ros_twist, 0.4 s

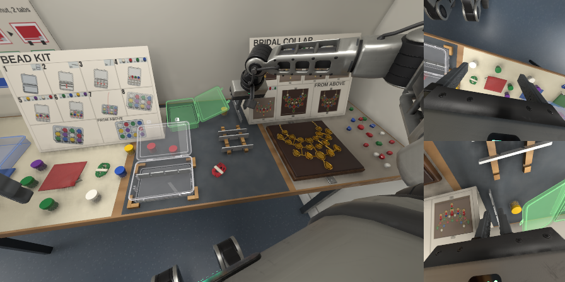R 530 -334 68, 33 -9 -94, 25 97 0, 18. L 350 283 172, 0 0 -100, 20 98 0, 110. Base. Head -23 49. Camera 112 -31 435, 61 -26 -75, -39 -92 0

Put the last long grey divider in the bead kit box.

right_twist: {linear: {x: -0.012, y: 0.000, z: -0.058}, angular: {x: 0.00, y: -0.01, z: -0.02}}
right_gripper: {position: 0.018}
left_twist: {linear: {x: 0.000, y: 0.000, z: 0.000}, angular: {x: 0.00, y: 0.00, z: 0.00}}
left_gripper: {position: 0.110}
cmd_vel: {linear: {x: 0.000, y: 0.000}, angular: {z: 0.000}}
head: {pan: 0.00, tilt: 0.00}
